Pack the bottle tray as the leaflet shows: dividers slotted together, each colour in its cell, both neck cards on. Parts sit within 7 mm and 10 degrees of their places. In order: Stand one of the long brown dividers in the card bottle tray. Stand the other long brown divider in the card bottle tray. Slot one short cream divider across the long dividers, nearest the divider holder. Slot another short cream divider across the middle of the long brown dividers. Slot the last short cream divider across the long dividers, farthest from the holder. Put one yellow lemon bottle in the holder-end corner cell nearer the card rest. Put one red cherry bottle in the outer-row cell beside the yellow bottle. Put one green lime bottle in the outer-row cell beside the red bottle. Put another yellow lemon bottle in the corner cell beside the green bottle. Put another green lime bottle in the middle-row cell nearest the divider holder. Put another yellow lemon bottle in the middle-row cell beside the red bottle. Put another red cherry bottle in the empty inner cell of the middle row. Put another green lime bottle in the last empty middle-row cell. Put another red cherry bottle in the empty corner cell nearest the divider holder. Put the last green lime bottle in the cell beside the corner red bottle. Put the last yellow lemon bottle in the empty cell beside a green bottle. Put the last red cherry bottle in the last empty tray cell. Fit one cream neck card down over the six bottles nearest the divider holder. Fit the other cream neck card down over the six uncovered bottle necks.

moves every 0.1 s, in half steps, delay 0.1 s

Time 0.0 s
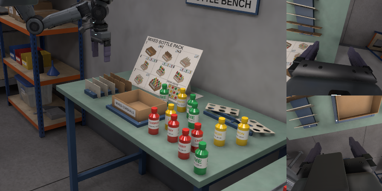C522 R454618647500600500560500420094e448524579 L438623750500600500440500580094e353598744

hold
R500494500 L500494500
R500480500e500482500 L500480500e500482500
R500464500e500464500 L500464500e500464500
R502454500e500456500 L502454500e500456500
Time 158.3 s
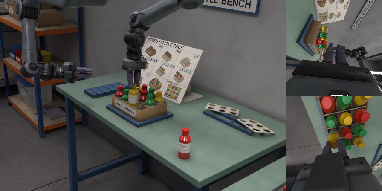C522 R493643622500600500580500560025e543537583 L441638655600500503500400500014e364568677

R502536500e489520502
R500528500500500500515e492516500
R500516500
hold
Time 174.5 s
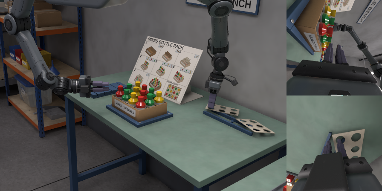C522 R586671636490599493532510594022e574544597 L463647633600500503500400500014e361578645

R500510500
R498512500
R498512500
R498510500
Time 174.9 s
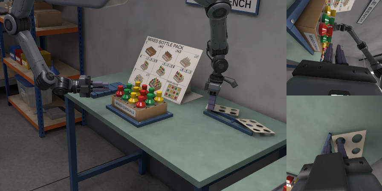C522 R586674636490599493532510594022e572546598 L463647633600500503500400500014e361578645

R500508500500500500485
R500506500
R498504500
hold
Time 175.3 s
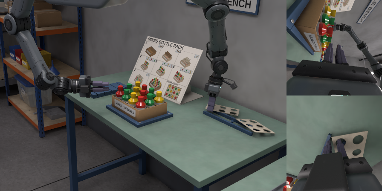C522 R586676636489599493532510594022e571548598 L463647633600500503500400500014e361578645

hold
R500500500502500500497
hold
R500500500500500500500
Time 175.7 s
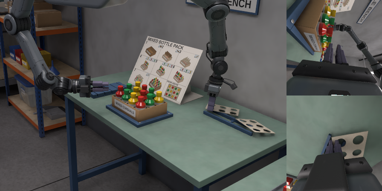C522 R586676636490599494532510594008e571548598 L463647633600500503500400500014e361578645

hold
hold
hold
R500474500
R500446500
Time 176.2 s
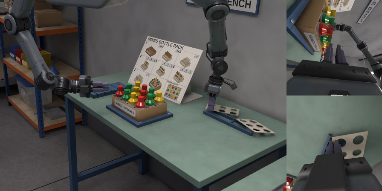C522 R586676636490599493532510594008e571548598 L463647633600500503500400500014e361578645

R502420500
R492408498e547424469
R472410497500496500500e540428471
R453422493500490500500
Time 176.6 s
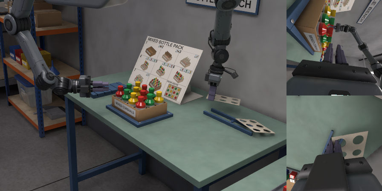C522 R585660636490599494532509594008e581534592 L463647633600500503500400500014e361578645

R434444491502480498500
R422462491502470498500
R409480488502466498500
R402492489502468498500
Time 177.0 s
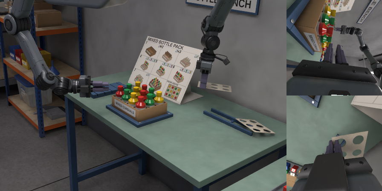C522 R571646634492600494518508598008e586524586 L463647633600500503500400500014e361578645

R401496486502468498500e491500525
R400498488504468501500e488502528
R400498488504470501500e483508535
R399498486502470498500
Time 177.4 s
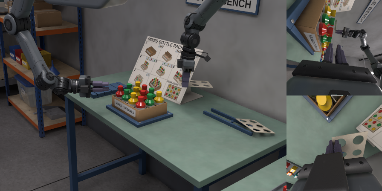C522 R552645632495600495496505600008e584524591 L463647633600500503500400500014e361578646

R398496488502468498500
R400496488504468499500
R400496488504470499500
R400496488502470498500
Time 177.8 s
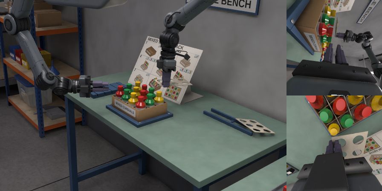C522 R527644629497600497469502595008e578528601 L463647633600500503500400500014e361578646

R400498490502470498500e442520566
R400498490504470499500e434520566
R403506495502474498500
R410514503502480498500
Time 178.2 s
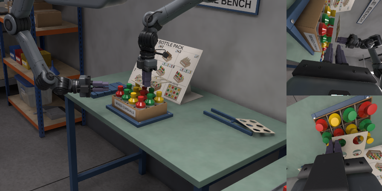C522 R504643626499600499448500585008e566533615 L463647633600500503500400500014e361578645

R430518513502488498500
R456520514
R480514510
R493506505
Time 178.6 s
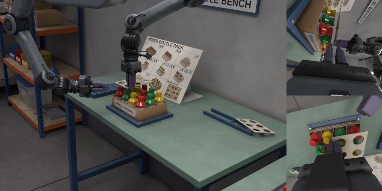C522 R489647628500600500440500580008e552539623 L463647633600500503500400500014e361578646

hold
R500500500
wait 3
L518500500
L538500501
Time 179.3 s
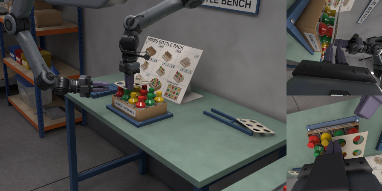C522 R488648629500600500440500580008e551540624 L463647633600500503500400500014e361578646

L549500501502498500500
R500500500 L549498501
L543500500
L538500501500502500486
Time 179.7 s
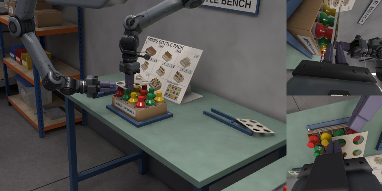C522 R488648629500600500440500580008e551540624 L473647634600500504500400499014e366580646

L524500501
L510500502
L500500500
hold
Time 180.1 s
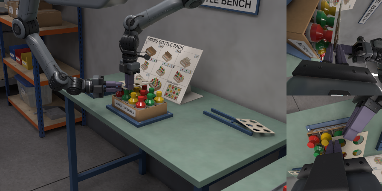C522 R488648629500600500440500580008e551540624 L479647634600500503500400499014e369582646

hold
hold
hold
R500500500500500500511
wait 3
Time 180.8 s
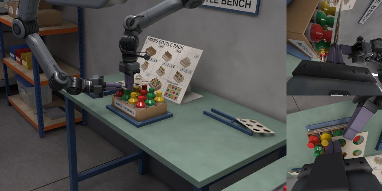C522 R488648629500600500440500580008e551540624 L478647634600500503500400499002e369582646

hold
hold
R500488500
R500470502
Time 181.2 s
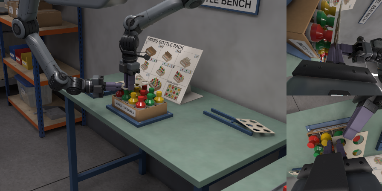C522 R488648629500600500440500580019e551540624 L478647634600500503500400499002e369582646

R500458508502500498500
R501456516505500493500
R498458528509500487540e469466533
R498458540514500482540e451466539
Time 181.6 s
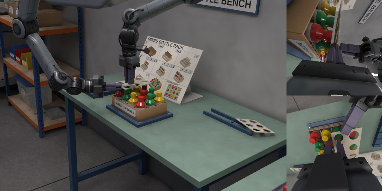C522 R488641630501600502440500580019e551536626 L478647634600500503500400499002e369582646

R499464538514500482540e450472535
R498474528509500485540e458476528
R500484518506500491540e467474522
R500494508e479478514
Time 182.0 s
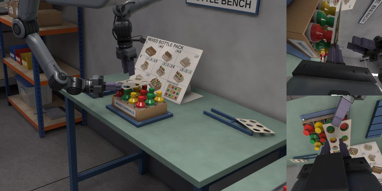C522 R487632638514598511440500580040e542529633 L478647634600500503500400499002e369582646

R502498502500500498500e488486508
hold
R500500502
hold
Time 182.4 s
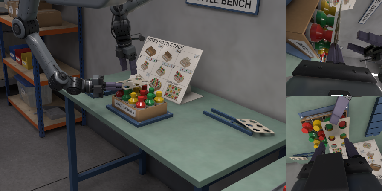C522 R487631639517598512440500580066e539525635 L478647634600500503500400499002e369582646

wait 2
L500502500
L500508500
L500512500
L500510500498498500500
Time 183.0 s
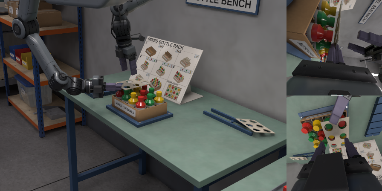C522 R487631640516598512440500580066e539525635 L478648634600500503500400499002e370582645

L500510502
L500512500
L500512500
L500510500
